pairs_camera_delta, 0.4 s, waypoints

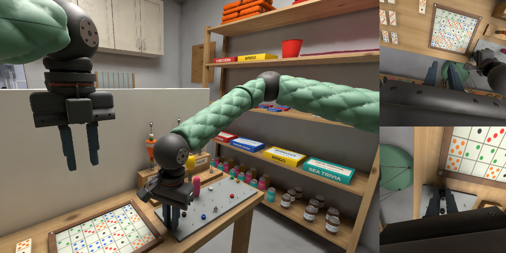R -50 262 489, -2 97 25, -90 -13 41, 14. L -193 61 325, -2 97 25, 77 -14 62, 24. Camera 401, 3 -97 -25

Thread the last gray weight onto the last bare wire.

R: position x=+1 y=-16 z=-4 rotation rx=+0.0 ry=+0.0 rz=+0.1 grip=-14 | L: position x=+0 y=+0 z=+0 rotation rx=-0.4 ry=-0.1 rz=+0.2
